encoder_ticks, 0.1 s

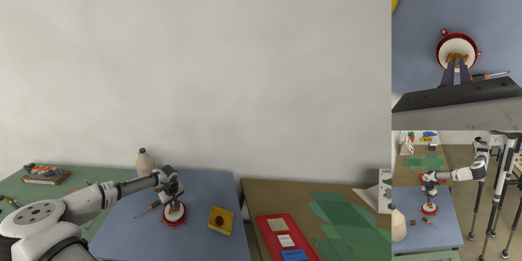R joints -69 96 110 115 -87 -69 96, 658 109 84, 0 0 -100, -62 78 0, 14. Torso joints 667. Base. Camera 261 -1 747, 87 -1 -49, -1 -100 0
1258,3144,3301,3361,1055,1263,3141,14,667,0,0,2048

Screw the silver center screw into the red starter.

1256,3137,3297,3360,1060,1257,2807,14,668,0,0,2048
